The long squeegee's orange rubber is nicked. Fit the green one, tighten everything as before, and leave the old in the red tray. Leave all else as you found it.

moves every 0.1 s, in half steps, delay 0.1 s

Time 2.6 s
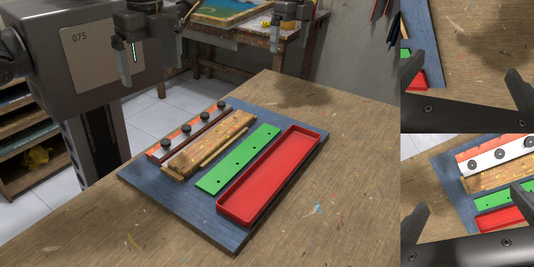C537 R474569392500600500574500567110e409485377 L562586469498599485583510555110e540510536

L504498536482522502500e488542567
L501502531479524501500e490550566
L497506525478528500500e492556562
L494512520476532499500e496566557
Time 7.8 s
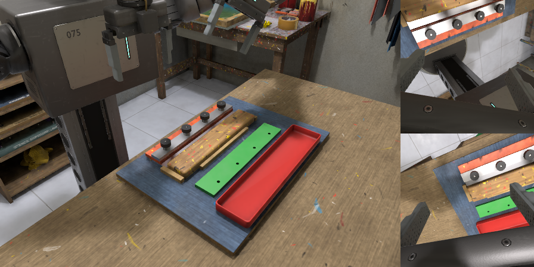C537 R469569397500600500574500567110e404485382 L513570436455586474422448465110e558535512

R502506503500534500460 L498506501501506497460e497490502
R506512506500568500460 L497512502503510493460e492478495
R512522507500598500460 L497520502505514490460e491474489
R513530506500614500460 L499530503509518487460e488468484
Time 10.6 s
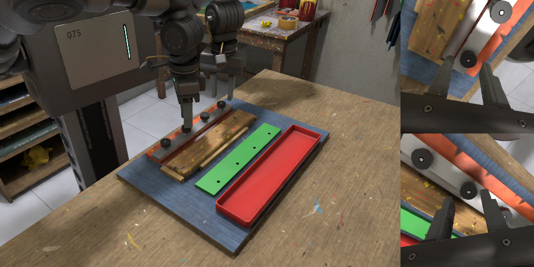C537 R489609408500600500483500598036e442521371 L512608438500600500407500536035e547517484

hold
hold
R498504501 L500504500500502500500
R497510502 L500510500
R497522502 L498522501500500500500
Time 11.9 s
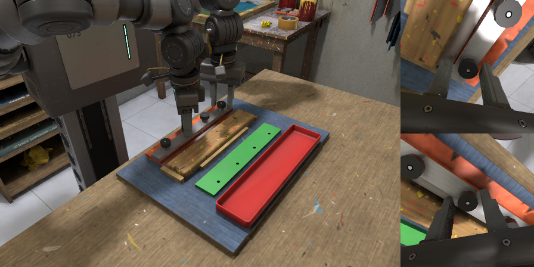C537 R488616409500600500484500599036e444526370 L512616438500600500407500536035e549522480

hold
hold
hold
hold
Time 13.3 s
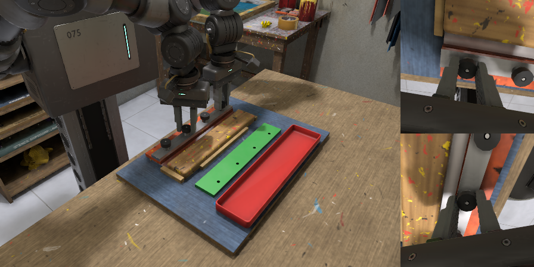C537 R488616409500600500400500509025e443519374 L512616438500600500441500419023e549521481

R501498497500378500500 L500498500501378502500
R501500497500378500500 L500500500501378502500e496494500
R502500499500378500500 L499500498500378500500
R502498499500380500500e495476525 L499498498500380500500
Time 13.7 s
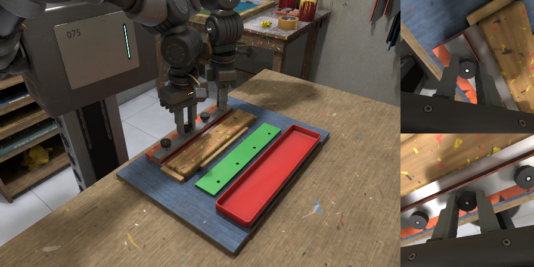C537 R488616409500600500429500429025e442515378 L512616438500600500525500403023e548520481

R502498499500380500500 L499498498500380500500
R502498499500380500500 L501498497500380500500e496494500
R502500499499380498500 L501500497500380500500
R503500501502384499510e498492508 L501500497500384500511
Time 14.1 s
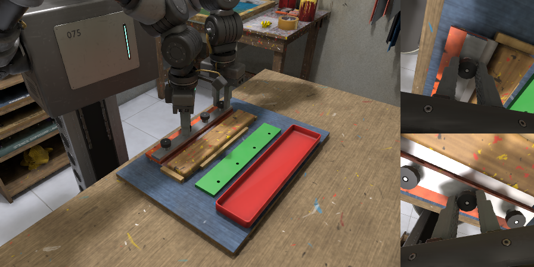C537 R488616409500600500508500400025e441510383 L512616438500600500590500456023e548520481

R503500501502422499500 L501500497500422500500
hold
R500500500500536500500 L501500497500536500500
R500498500500590500500 L500500500500590500500e501500502
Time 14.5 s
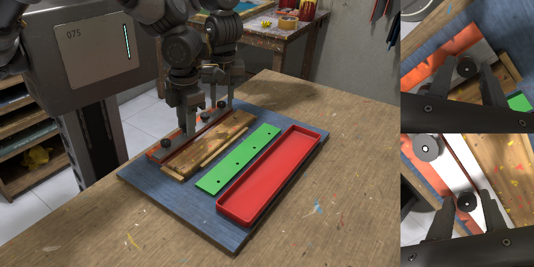C537 R488616409500600500549500413035e440509384 L512616437500600500600500498034e548519480

R500498500500616500500 L500500500500616500500
R500500500500620500500 L500498500500620500500
R500502500500622500500 L498500501500622500500e501502502
R500500500500622500500 L500500500500622500500
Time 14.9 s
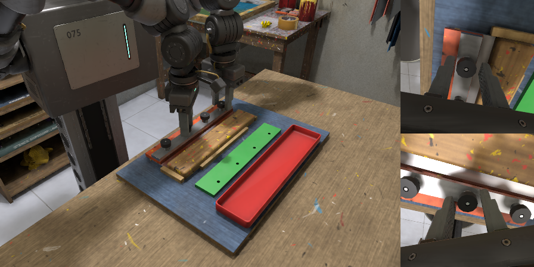C537 R488615409500600500470500405035e441513380 L512616437500600500567500426034e548520481

R498500501498622501500 L500500500500622500500
R498500501500622500500e506518487 L500500500500622500500e502502499
R500500500500622500500 L500500500500622500500
R499500498500620500500 L500498500500620500500
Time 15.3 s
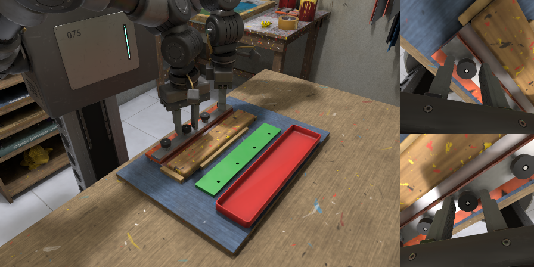C537 R488616409500600500407500463035e442518375 L512616438500600500485500401034e549521481

R500500500500620500500 L498498501500622500500e503502501
R500500500500620500500 L500500500500622500500
R500500500500620500500e505520490 L500500500500620500500e500502500
R500500500500622500500 L500500500500620500500
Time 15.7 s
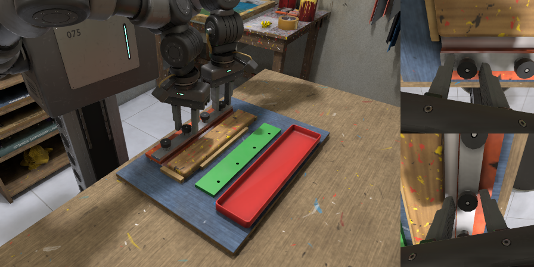C537 R488615409500600500412500547035e443523372 L512616438500600500415500448034e549521480

R500500500501622502500 L500500500500622500500e503502501
R498500501501612502465 L498500501500612500466
R500500500500578500500 L500500500500578500500
R500500500 L500500500500530500500
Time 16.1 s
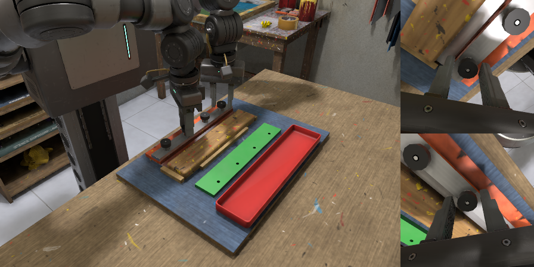C537 R488616409500600500474500597030e444528369 L512616438500600500404500527034e549522480

R500500500500464500500 L500500500500464500500e499496503
R500500500500410500500e495478510 L502500499500410500500
R500500500500384500500 L502500499500384500500
R500500500500378500500 L500500500500378500500e497492502
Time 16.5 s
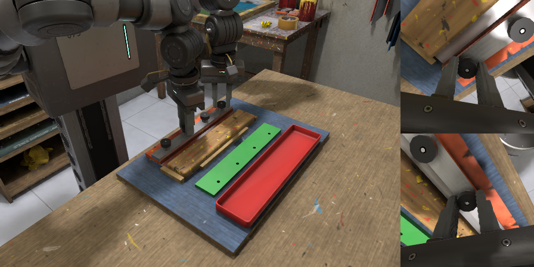C537 R488616409500600500443500582024e444527370 L512616438500600501400500493024e549522480

R500500500500380500500 L500500500500378500500
R500500500500378500500e495474518 L500500500500378500500
R500500500500380500500 L500500500500380500500
R502500499500378500500 L500500500500378500500
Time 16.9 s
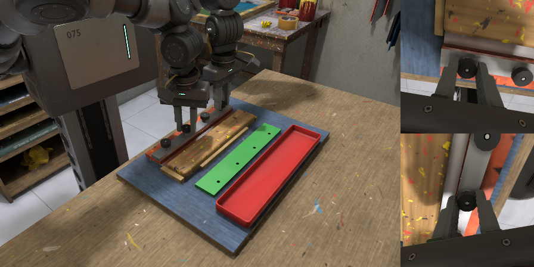C537 R488616409500600500400500510024e443522372 L512616438500600500441500419024e549521481

R502500499500378500500 L500500500500378500500e496494500
R502500499499380498500 L500500500500380500500
R502500499499378498500e493472523 L499500498500378500500
R502500499500380500500 L499500498500380500500
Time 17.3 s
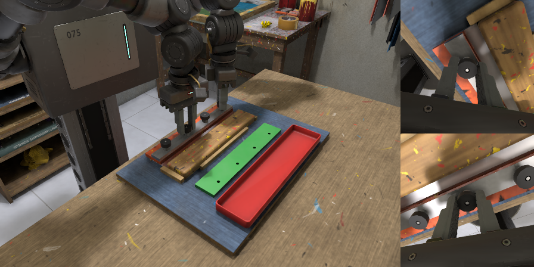C537 R488615409500600500429500430024e442517376 L512616438500600500525500403024e548520481

R502500499500378500500 L501500497500380500500e494492499
R502500499500378500500 L501500497500378500500
R502500499500380500500 L501500497500378500500
R502500499502386499510e493478523 L501500497500386500510
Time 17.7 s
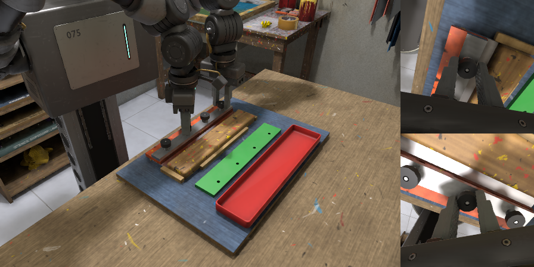C537 R488615409500600500508500400024e441513381 L512616438500600500590500457024e548519481

R502500499502420499500 L501500497500422500500
R502500499500468500500 L501500497500470500500
R502500499500536500500 L501500497500536500500e497496499
R500500500500590500500 L501500497500590500500
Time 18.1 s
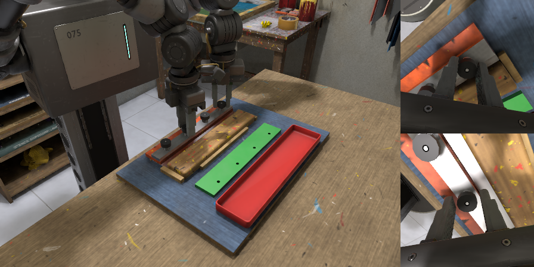C537 R488615409500600500549500413034e440509384 L512615438500600500600500497024e548519481

R500500500500616500500 L501500497500616500500
R500500500500620500500 L502500499500622500500e503504501
R500500500500622500500 L501500502500622500500
R498500501500622500500e505518482 L498498501500622500500
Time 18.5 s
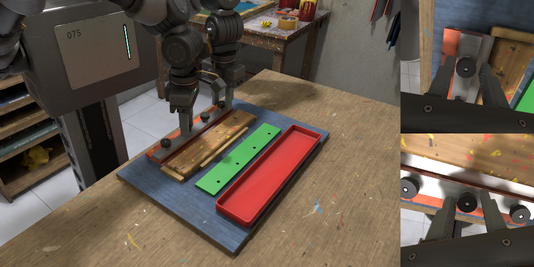C537 R488615409500600500470500405034e441513379 L512616437500600500567500426034e548520481

R498500501500622500500 L498500501500622500500
R500500500500620500500 L500500500500620500500e499500498
R500500500498620501500 L500500500500620500500
R500500500498620501500 L500498500499620498500
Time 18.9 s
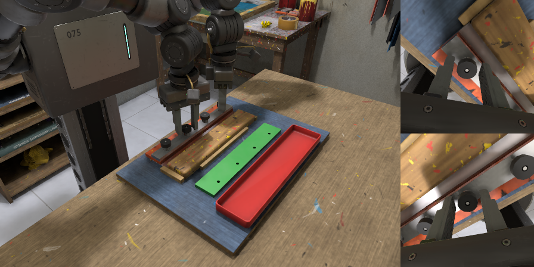C537 R488615409500600500407500463034e442518375 L512616438499600500486500401034e549521481

R500500500500620500500e505520485 L500500500499622498500e502504499
R500500500500622500500 L500500500500622500500
R500500500500620500500 L500500500500620500500e500502500
R500500500500622500500 L500500500500622500500
